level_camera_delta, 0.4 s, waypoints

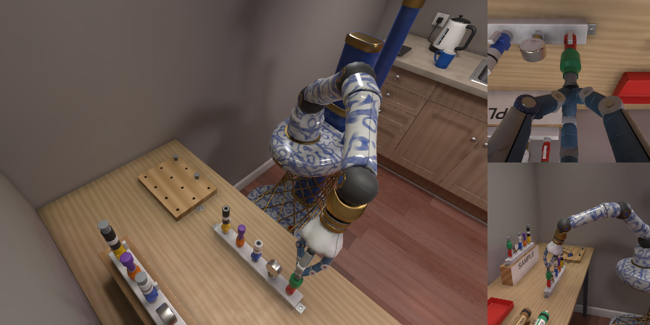R 181 603 249, -26 93 -27, 31 -18 -93, 0, tips 0 -4 146, 4 5 147, -6 4 147. Base. Camera 1587, 5 71 70, 100 -7 0

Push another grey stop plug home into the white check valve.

R479464528500500500542t500475501i520509500m481510500 B500500500
